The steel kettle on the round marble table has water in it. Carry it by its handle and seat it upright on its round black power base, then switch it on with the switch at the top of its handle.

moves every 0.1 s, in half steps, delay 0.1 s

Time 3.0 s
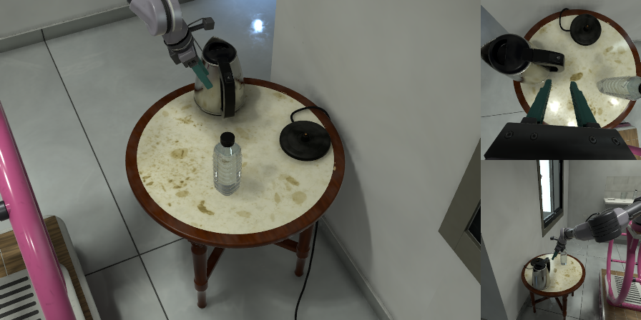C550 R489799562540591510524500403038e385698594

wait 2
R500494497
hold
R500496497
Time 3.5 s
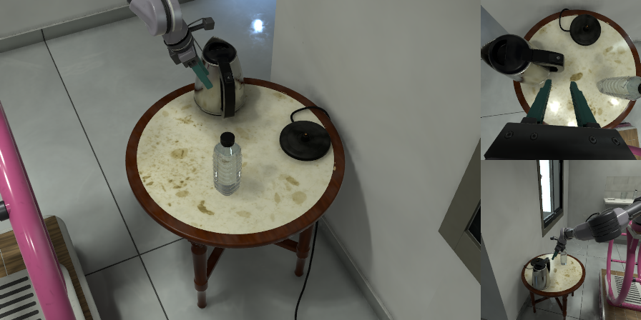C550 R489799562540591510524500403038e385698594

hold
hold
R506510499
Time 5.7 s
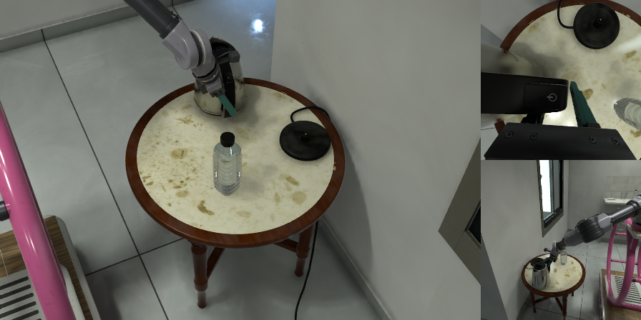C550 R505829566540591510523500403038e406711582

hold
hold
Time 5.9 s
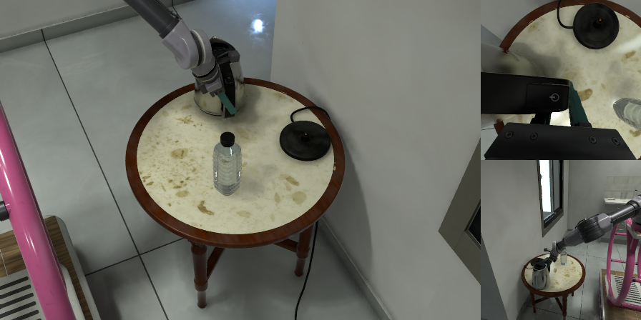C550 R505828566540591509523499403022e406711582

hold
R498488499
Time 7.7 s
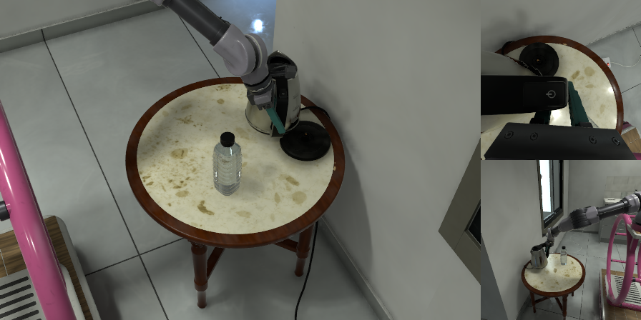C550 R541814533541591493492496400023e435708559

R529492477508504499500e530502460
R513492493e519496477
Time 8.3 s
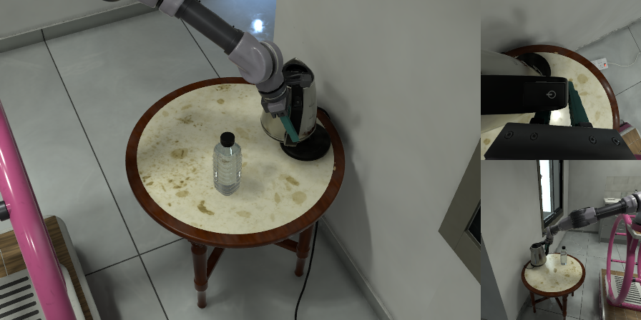C550 R546814529541591492489497401023e438709554

hold
R499492502
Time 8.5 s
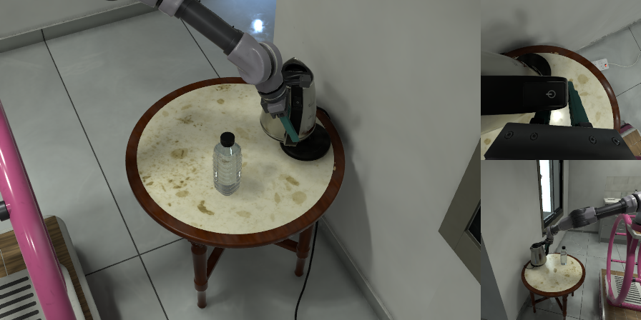C550 R547814528541591494489498401023e438709554

R500492503508500499500
R508492496
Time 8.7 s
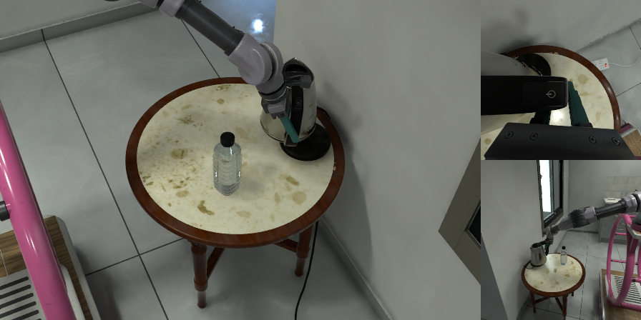C550 R546814529541591494489498401023e438709554

R519494489510500498500
R532496482512500494500
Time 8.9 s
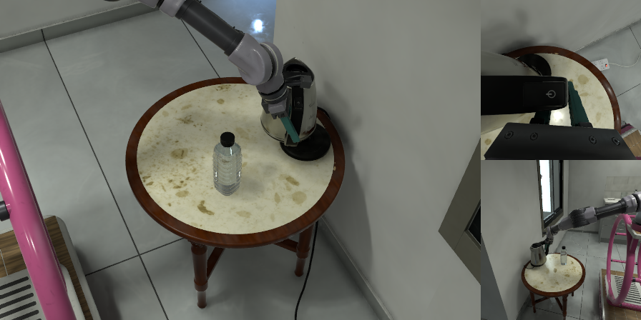C550 R548814528541591494489498401023e439709552

R540498479513500490500
R539502477
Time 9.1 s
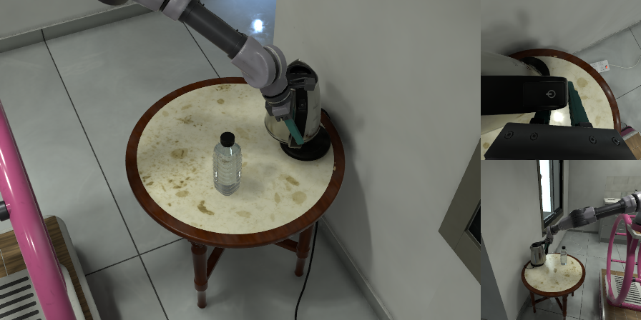C550 R551815527543590495489500401023e441710550

R531506484
R523514490
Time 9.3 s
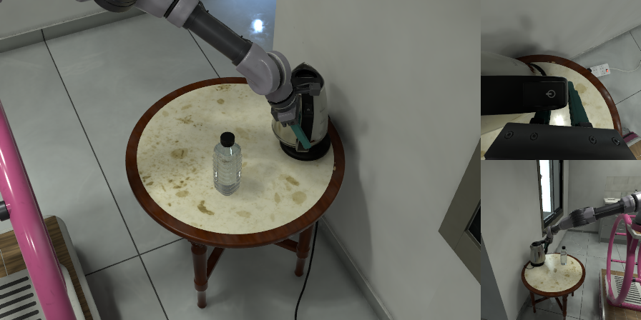C550 R556816524545589496489501401023e444712543

R514522496510500498500
R506520499
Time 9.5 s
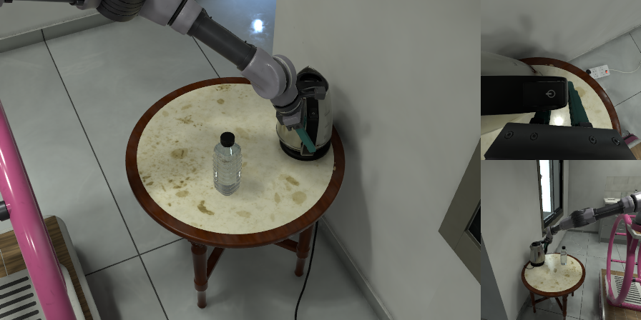C550 R558819523545589496489501401024e445715539

R502512501
R500508503
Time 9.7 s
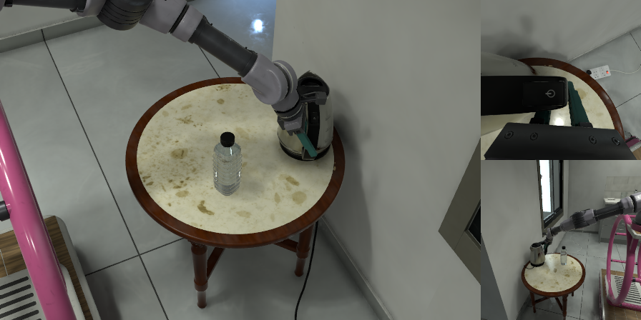C550 R558821522546589496489501401024e445716538

R500508500
hold
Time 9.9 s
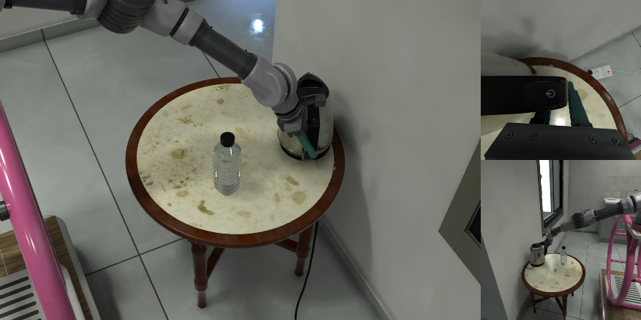C550 R558823523546589497489502401024e445717536

R497496500
hold
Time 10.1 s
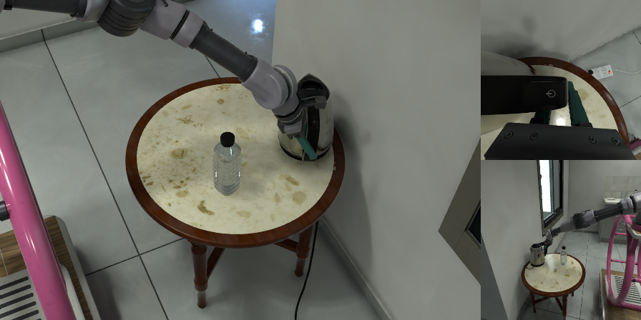C550 R558824522546589497489503401023e445718536

hold
R497490497508500499500
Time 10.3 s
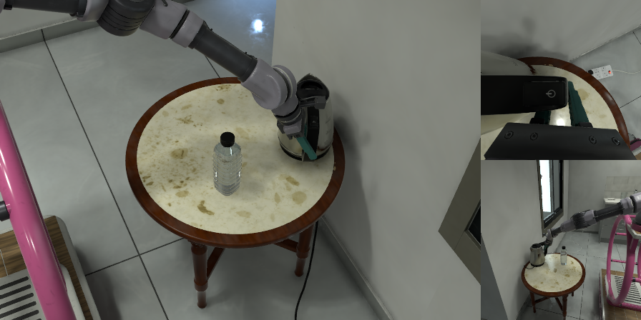C550 R558824522546589497489503401023e445718536

hold
hold
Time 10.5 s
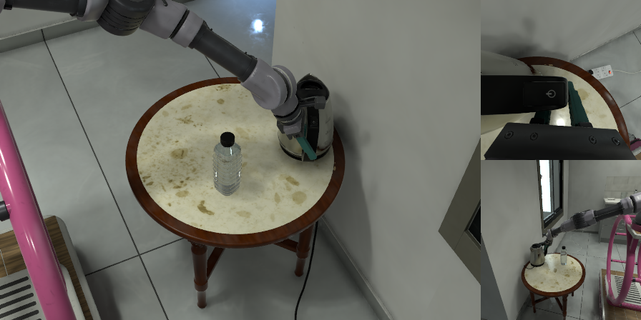C550 R558823522547588498489504401023e445717536

hold
R502498501499500502515
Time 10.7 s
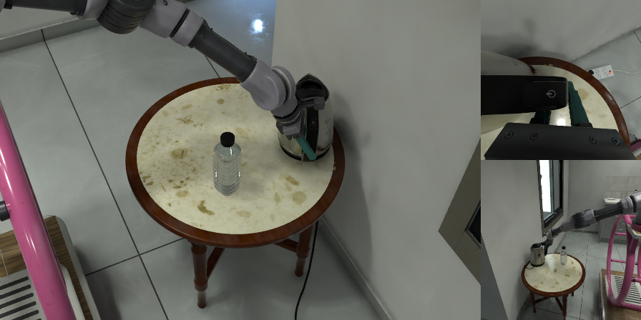C550 R558823522547588498489504401023e445717536

hold
R499498502503500500500
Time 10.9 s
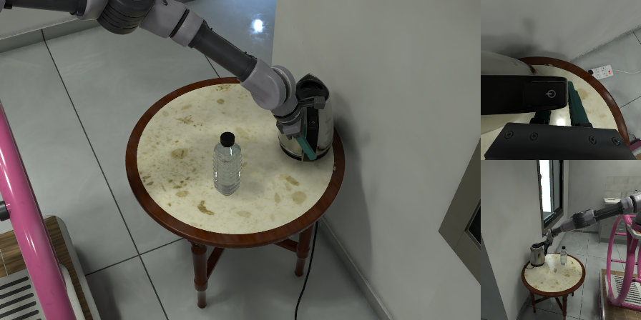C550 R558823522546589496489502401023e445718536

R498498499
hold
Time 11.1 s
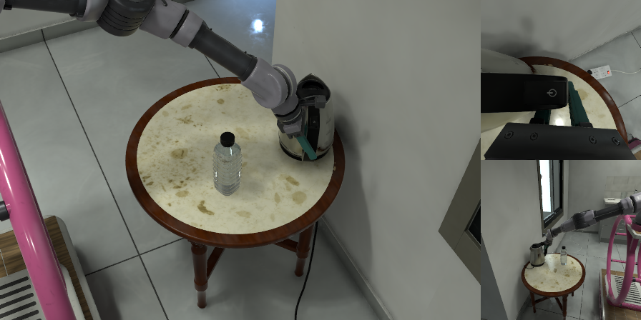C550 R558823523547588496489502401038e445718536

hold
hold
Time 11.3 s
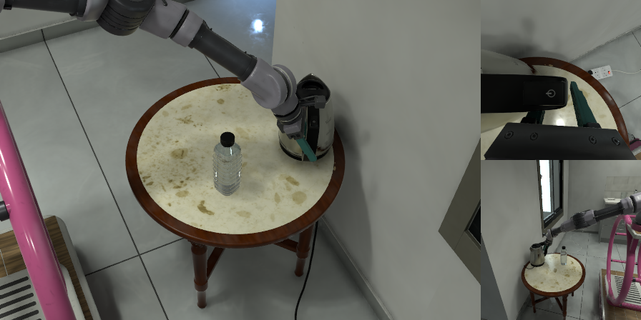C550 R558823522547588497489503401038e445718536

R490488500499500502500
R479476501e498462534
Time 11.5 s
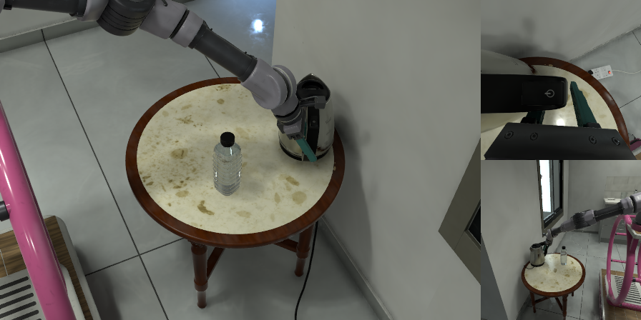C550 R558824522546589497489503401038e445718536

R466454504e496434559
R453436504
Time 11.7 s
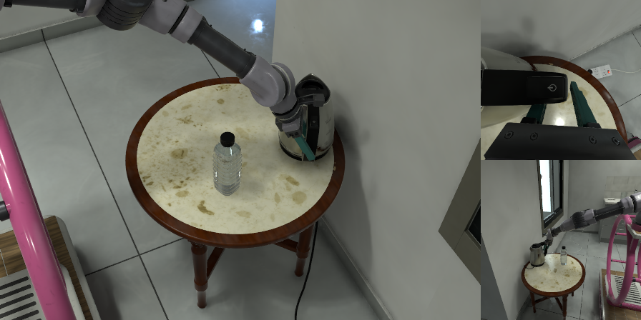C550 R556820523546589497489502401038e445710543

R448424504
R448422501
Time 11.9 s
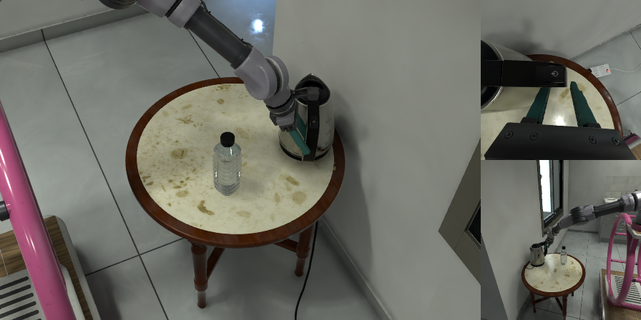C550 R551813523546589497489502401038e443701551

R456422500
R467426496e480440541
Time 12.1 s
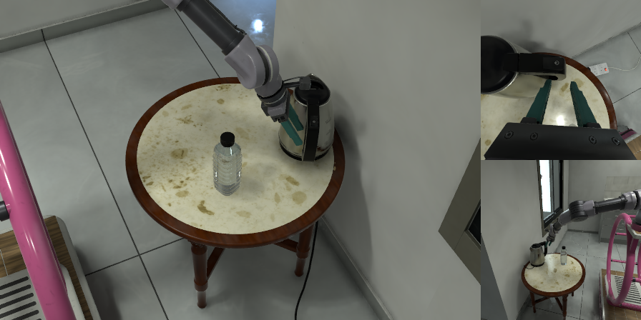C550 R545805524546589497489502401038e441692557

R496434489e496460515
R528444479e514476486
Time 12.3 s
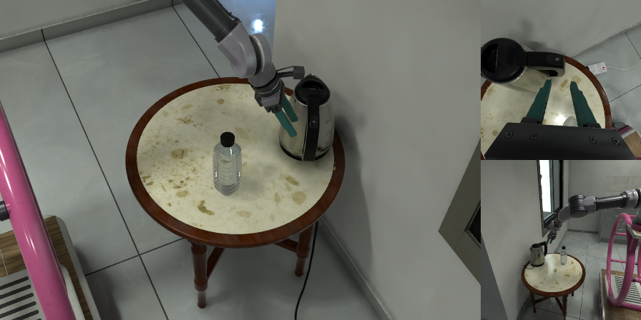C550 R543799524546589497489502401038e440689559

R551454472
R555466473
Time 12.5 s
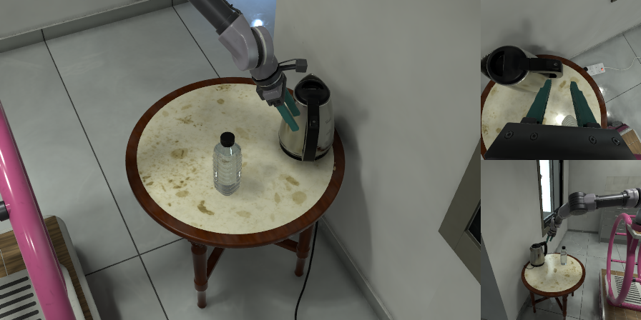C550 R546794522546589497489502401038e441686558

R546490481
R532518489
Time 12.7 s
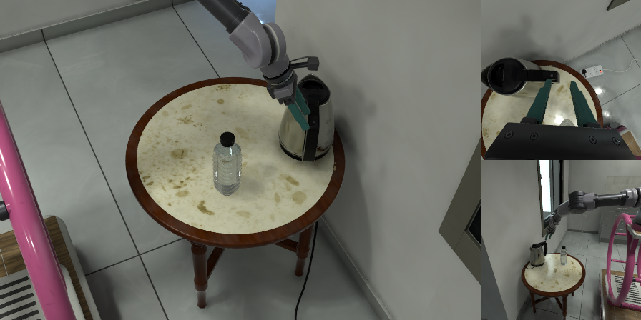C550 R553790519546589497489502401038e445687551

R517530495
R507524498
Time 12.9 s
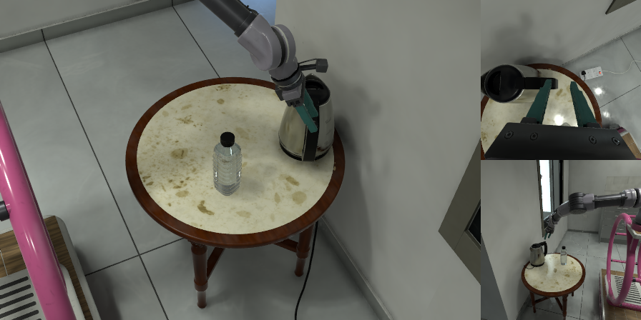C550 R556793518545589496489502401038e447690549

R501518498
R498516499
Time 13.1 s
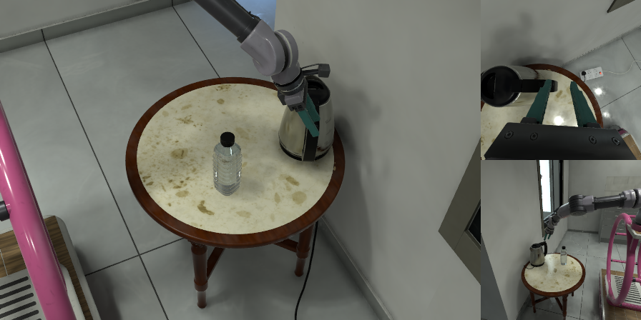C550 R556795518546589496489502401038e447692548

R498508499
hold
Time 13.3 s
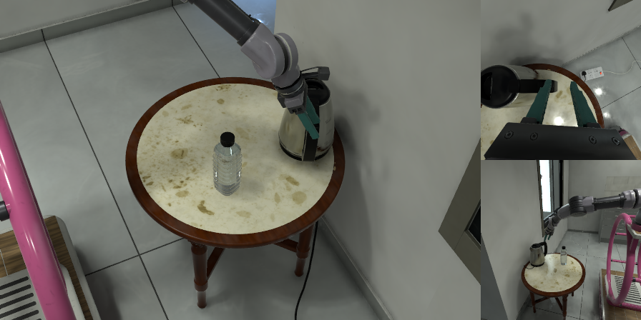C550 R557797518546589496489502401038e447693548

R498498499
hold
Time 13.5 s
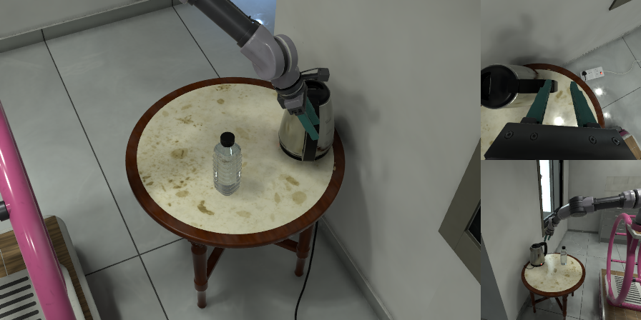C550 R556797518546589497489502401038e447693547

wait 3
R497498500
hold
hold
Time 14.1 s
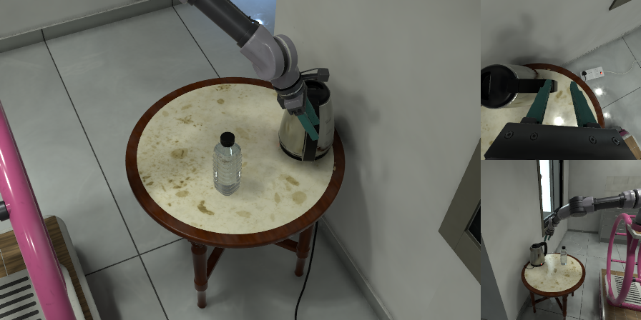C550 R556797518546589497489502401038e447693547

R498478499
R496458499500500500540
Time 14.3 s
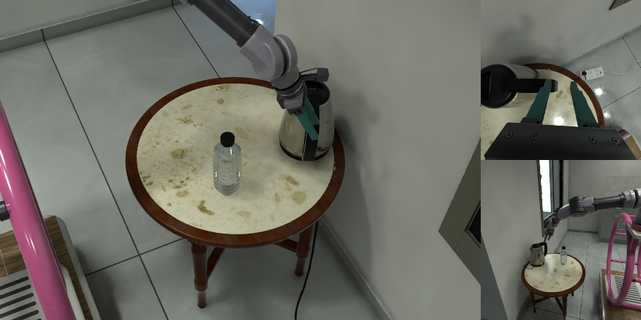C550 R556797518546589497489502401038e447693548

R487432500500500500540e490454525
R476416501500500500540e484438536
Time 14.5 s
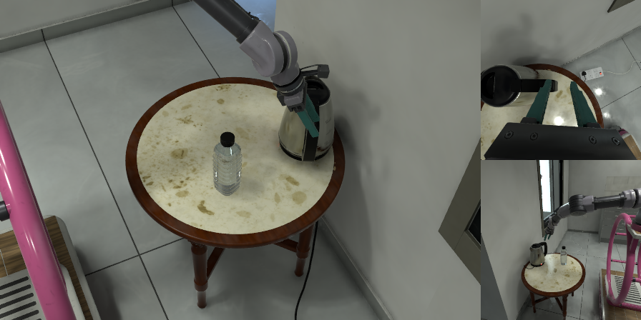C550 R556792518546589497489502401038e446687551

R468408502500500500540e479426539
R460414501500500500537e476426537
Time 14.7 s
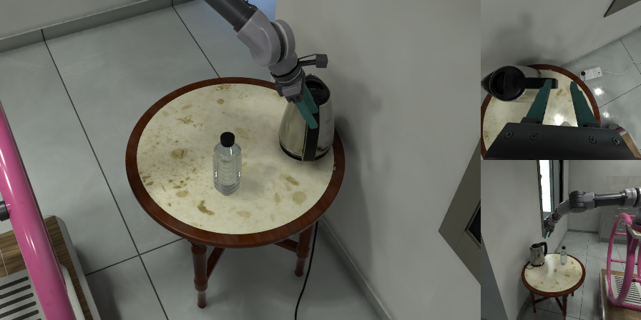C550 R553783518546589497489502401059e443679555

R464432500e477442528
R474450500e485462519
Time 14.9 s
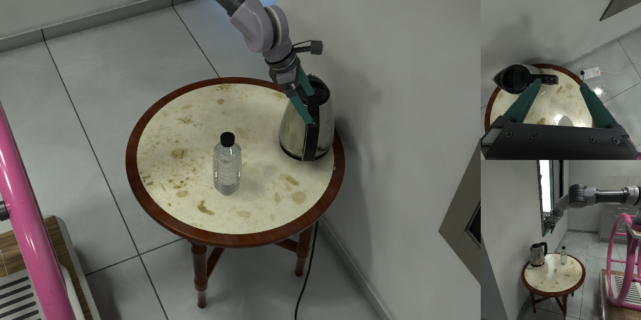C550 R550776519546589497489502401080e442675557

R486474499
hold
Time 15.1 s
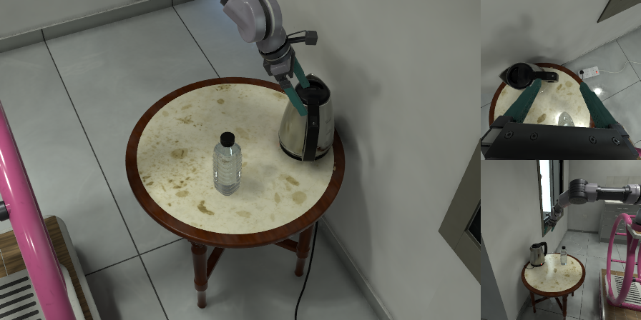C550 R547771519546589497489502401080e440670559

hold
hold
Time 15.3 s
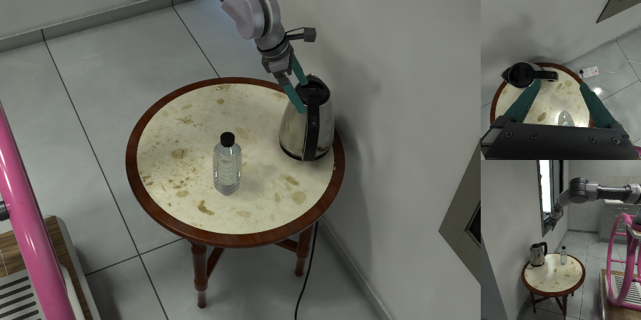C550 R546770519546589497489502401080e440669560

hold
hold
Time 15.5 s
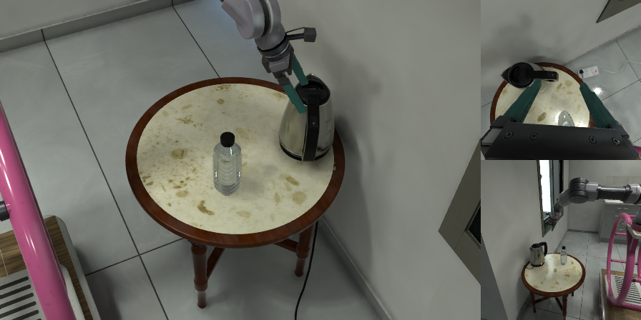C550 R546770519546589497489502401080e440669560

hold
hold
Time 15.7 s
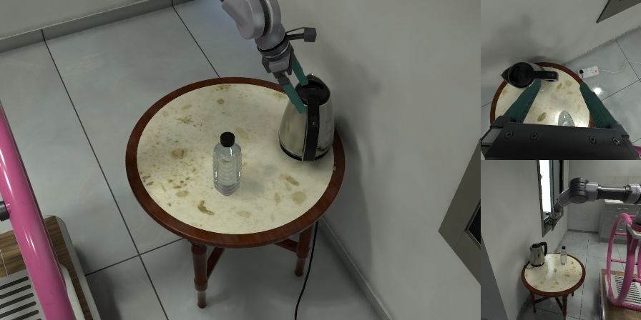C550 R546770519546589497489502401080e440669560

hold
hold
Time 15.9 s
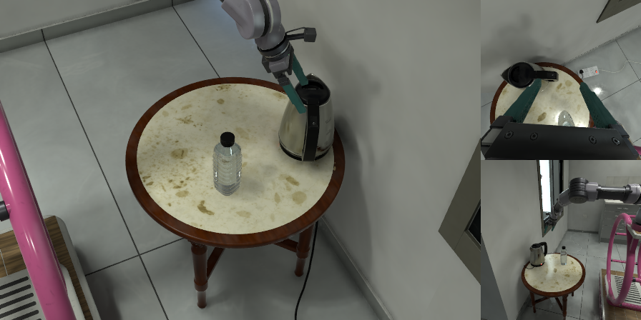C550 R546770519546589496489502401080e440669560

hold
hold
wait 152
done
